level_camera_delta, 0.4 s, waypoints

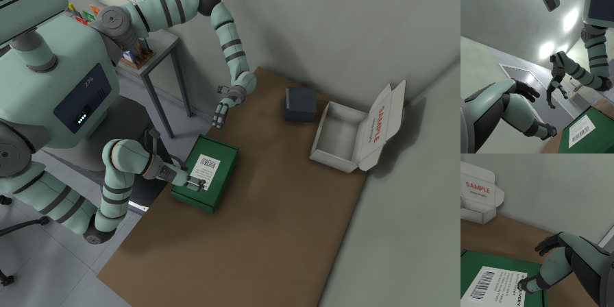R -101 633 227, 41 87 29, 74 -13 -66, 60, tips 12 3 104, 17 75 105, 3 75 105. L -31 630 400, -32 50 -80, 19 86 47, 60, tips 12 -4 104, 18 -76 105, 3 -76 105. Base. Camera 1574, 1 90 43, 100 -1 0

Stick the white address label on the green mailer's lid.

R489488470500500500501t500500500i500500500m500500500 L506485513500500500501t500501500i500500500m500500500 B500500500
